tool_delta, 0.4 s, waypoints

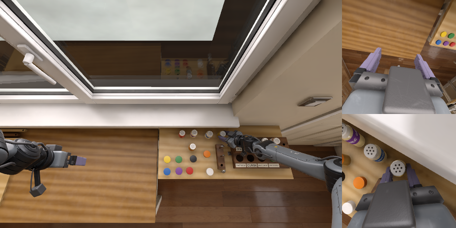R 329 938 219, -37 83 42, 76 1 65, 40. L -388 600 39, 0 100 0, 100 0 0, 94. Base. Head 0 69. Camera 987, 0 93 36, 100 0 0

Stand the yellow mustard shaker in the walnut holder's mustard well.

R524501419499500500488 L500500500 B500500500
